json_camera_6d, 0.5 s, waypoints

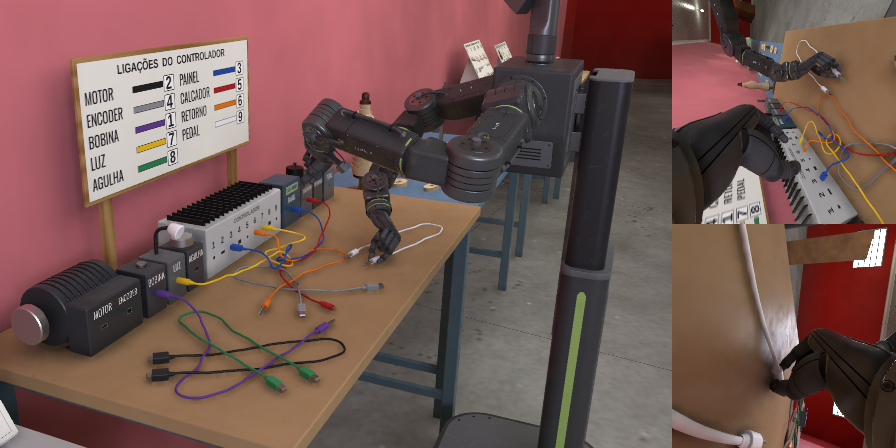R 98 82 1720, -47 84 -29, 76 21 -62, 5, tips 12 26 105, 13 50 106, 5 36 63, -8 34 55, -18 33 49. L -59 -88 1498, -53 68 51, -46 28 -84, 18, tips 12 -18 104, 13 -60 106, 6 -37 62, -8 -34 55, -18 -33 50. Base. Camera 652, 2 -94 -33
{"right": {"position": [0.098, 0.082, 1.720], "rotation": [0.454, 0.506, 0.733, 0.759, 0.212, -0.616], "gripper": 0.005, "thumb": [0.012, 0.026, 0.105], "index": [0.013, 0.050, 0.106], "middle": [0.005, 0.036, 0.063], "ring": [-0.008, 0.034, 0.055], "little": [-0.018, 0.033, 0.049]}, "left": {"position": [-0.059, -0.088, 1.498], "rotation": [0.715, 0.680, -0.163, -0.459, 0.281, -0.843], "gripper": 0.018, "thumb": [0.012, -0.018, 0.104], "index": [0.013, -0.060, 0.106], "middle": [0.006, -0.037, 0.062], "ring": [-0.008, -0.034, 0.055], "little": [-0.018, -0.033, 0.050]}, "base": [0.000, 0.000, 0.000]}

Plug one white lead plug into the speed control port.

{"right": {"position": [0.097, 0.083, 1.721], "rotation": [0.454, 0.506, 0.734, 0.758, 0.213, -0.616], "gripper": 0.000, "thumb": [0.014, 0.041, 0.099], "index": [0.016, 0.033, 0.099], "middle": [0.005, 0.036, 0.058], "ring": [-0.008, 0.034, 0.052], "little": [-0.017, 0.033, 0.047]}, "left": {"position": [-0.059, -0.088, 1.498], "rotation": [0.715, 0.680, -0.163, -0.459, 0.280, -0.843], "gripper": 0.017, "thumb": [0.012, -0.018, 0.104], "index": [0.013, -0.060, 0.106], "middle": [0.006, -0.037, 0.062], "ring": [-0.008, -0.034, 0.055], "little": [-0.018, -0.033, 0.050]}, "base": [0.000, 0.000, 0.000]}
